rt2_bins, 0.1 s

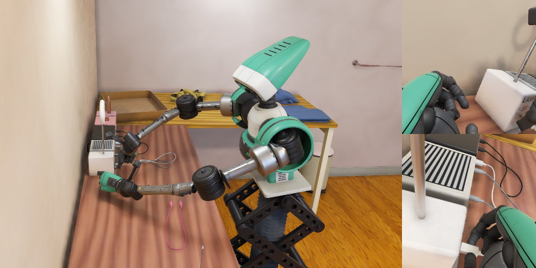R 626 -285 29, 35 -5 -94, -19 -98 -2, 1, tips 14 36 105, 19 58 109, 7 45 63, -10 43 56, -22 42 51. L 656 -152 51, -2 -90 -44, -95 16 -27, 12, tips 17 -28 107, 18 -66 108, 6 -43 74, -10 -41 66, -22 -39 59. Base. Camera 607 1370 893, -20 -90 -38, -98 18 7

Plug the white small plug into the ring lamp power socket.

0 129 128 128 128 128 128 255 128 130 127 129 126 127 128 128 128 128 128 128 128 128 128 128 128 128 128 128 128 223 128 128 128 128 128 128 128 128 128 128 128 128 128 128 128 128 128 128
